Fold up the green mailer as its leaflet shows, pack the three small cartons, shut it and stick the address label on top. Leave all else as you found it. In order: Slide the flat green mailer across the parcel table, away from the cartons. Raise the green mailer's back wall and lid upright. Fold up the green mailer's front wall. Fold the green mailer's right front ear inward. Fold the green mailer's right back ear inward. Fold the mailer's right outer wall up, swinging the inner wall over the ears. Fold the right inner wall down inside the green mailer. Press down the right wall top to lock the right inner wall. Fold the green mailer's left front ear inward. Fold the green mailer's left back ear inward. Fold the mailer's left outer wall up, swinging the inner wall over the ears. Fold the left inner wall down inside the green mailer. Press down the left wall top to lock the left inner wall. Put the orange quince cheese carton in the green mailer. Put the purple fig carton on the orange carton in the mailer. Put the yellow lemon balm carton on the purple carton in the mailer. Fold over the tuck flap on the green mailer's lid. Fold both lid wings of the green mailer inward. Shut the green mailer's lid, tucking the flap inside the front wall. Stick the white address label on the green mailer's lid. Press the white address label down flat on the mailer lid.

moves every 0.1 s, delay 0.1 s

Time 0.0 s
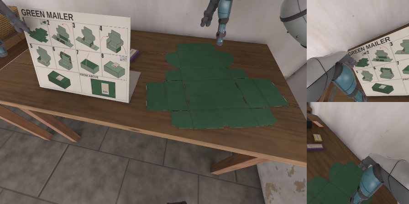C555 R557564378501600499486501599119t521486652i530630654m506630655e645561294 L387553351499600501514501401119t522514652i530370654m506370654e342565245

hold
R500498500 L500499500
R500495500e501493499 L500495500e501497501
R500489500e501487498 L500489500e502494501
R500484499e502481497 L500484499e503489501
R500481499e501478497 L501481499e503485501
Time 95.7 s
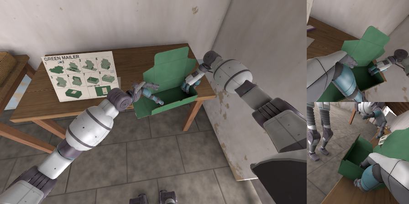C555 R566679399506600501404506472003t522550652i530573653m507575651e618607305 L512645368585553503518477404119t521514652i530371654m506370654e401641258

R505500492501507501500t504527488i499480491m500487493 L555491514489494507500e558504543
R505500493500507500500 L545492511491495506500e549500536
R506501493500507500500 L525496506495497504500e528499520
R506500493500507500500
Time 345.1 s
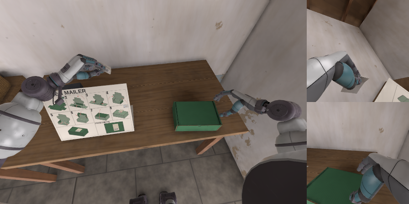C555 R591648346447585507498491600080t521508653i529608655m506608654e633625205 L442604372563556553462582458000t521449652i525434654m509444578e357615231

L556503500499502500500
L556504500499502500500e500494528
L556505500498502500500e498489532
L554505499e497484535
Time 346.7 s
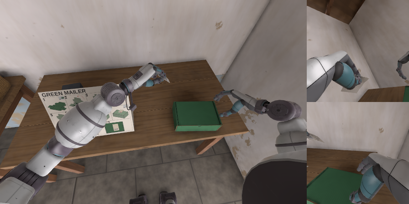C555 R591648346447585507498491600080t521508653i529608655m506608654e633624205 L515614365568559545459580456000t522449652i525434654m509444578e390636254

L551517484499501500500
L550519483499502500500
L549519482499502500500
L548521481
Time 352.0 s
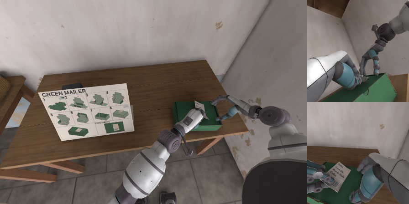C555 R591659346447585507498490600079t522508653i529608655m506608655e630627203 L566657336564560549464579450000t522449652i525433654m509444578e445659215

Rt495497499 L500500500t500501500i500501500
L501499501496500500500i500499500
L501499503490500500500t500501500
Rm500501500 L502497506485500500500i500498500
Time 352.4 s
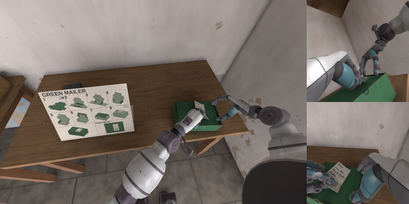C555 R591659346447585508499490600080t522508653i529608655m506608655e630627203 L567657336564562546464577447000t522451652i525433655m509444578e448659214

L502497507482500500500t500501500e526499499
L502497507482500500500t500506500i499495500m500500501e520499507
Rt494497500 L501497508482500500500t500512500i499491500m500500502e513499515
L501497509482500500500t499518500i498488500m500501509e508499520
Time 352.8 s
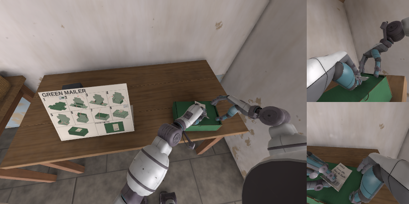C555 R591659346447584507499491600080t522508653i529608655m506608654e630627204 L567656338564571528465560428000t522456652i524428655m509444579e456658216

L502497510483500501500t499521500i498487500m500501506e504499526
L503499510483500501500t499522499i498487500m500501509e500499529
L503501509483500500500t500521499i498488500m500500506e497498532
L502501510483500500500t501519499i499488500m500500506e493497534
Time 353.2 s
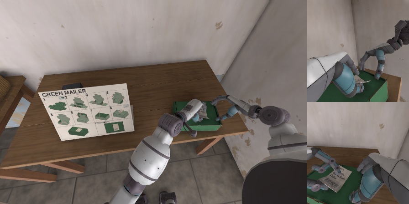C555 R591659346447585507499491600079t522508653i529608655m506608654e630627204 L568656341564576512464543417027t521477652i522414655m509446588e457658228

Rm499500501 L501501510482500500500t501517499i499489500e491496536
L502503510482501500500m499500502e490494538
L502504509482501500500t500505500e488493538
Rt494497499m499501501 L502505509483500500500t500498500m500500501e487492538
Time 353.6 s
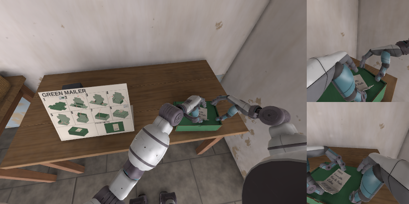C555 R591659346447585507499491600079t522508653i529608655m506608655e630627204 L569656344564576491464519408053t522497651i521401655m508446592e453656243

L501506508483500500500t500494501e486491537
L501506506484500500500t501493501e486490535
L501505505485501500500t500493501e485489533
L500506503486500500500t499493501e486490528
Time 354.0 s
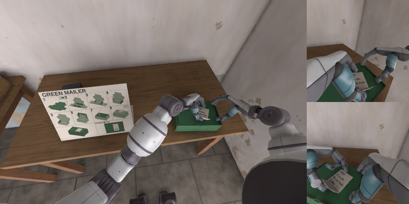C555 R591659346447585508499490600080t521508653i529608655m505608655e630627203 L569658345565572476465500406047t522491652i521401655m509446593e447652257

Rm500501500 L500505502488500500500t499494501e489491522
L500504501492500500500t499495501e494494514
L501503501i500504500
Lt501494500i501507500m500500497
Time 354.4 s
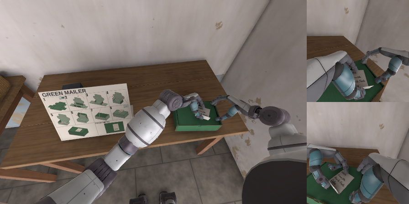C555 R591659346447585507499490600080t521508653i529608655m506608654e630627204 L569659346565568466465487407040t521484653i522401655m509446593e444649263

Lt500494499i500508499m500501496
Lt500497500i500504500
L501501500t499497500i499503500m500500496
L501498500t499499500m500500496
